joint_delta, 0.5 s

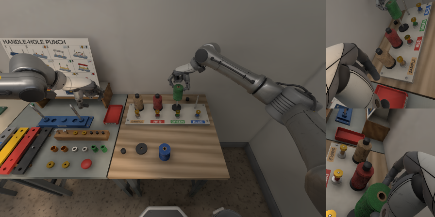R joints 61 39 -48 87 86 -67 -12, 705 -82 174, -13 6 -99, 43 90 -1, 30, tips 14 18 125, 16 81 124, 7 48 68, -12 47 60. L joints 85 92 -99 131 78 -30 18, 548 301 222, 0 0 -100, -71 71 0, 24, tips 15 -23 122, 17 -79 124, 7 -47 80, -11 -43 71. Torso joints 753. Base. Head 0 48. Camera 135 1 650, 67 0 -75, 0 -100 0

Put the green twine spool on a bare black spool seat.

R466478470464482549460485t498510498i501491498m500500500r500500500 L502500500500503499498501t500501500i500500500m500500500r500500500 T499 B500500500
